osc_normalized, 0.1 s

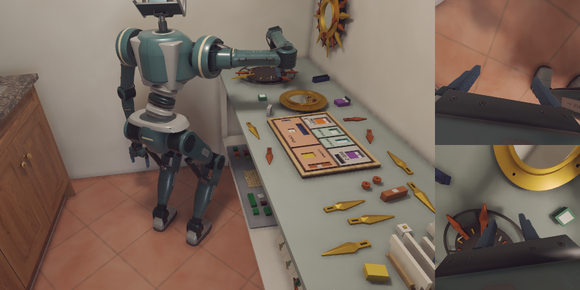R 450 -414 903, 10 -19 -98, -99 2 -11, 48. L 96 375 295, -1 1 -100, 0 -100 -1, 110. Base. Camera -1128 -887 1532, 73 40 -56, 46 -89 -4

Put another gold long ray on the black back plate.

[-0.155, -0.002, 0.000, 0.042, 0.008, -0.090, 0.13, 0.000, 0.000, 0.000, 0.000, 0.000, 0.000, -1.00, 0.000, 0.000, 0.000]
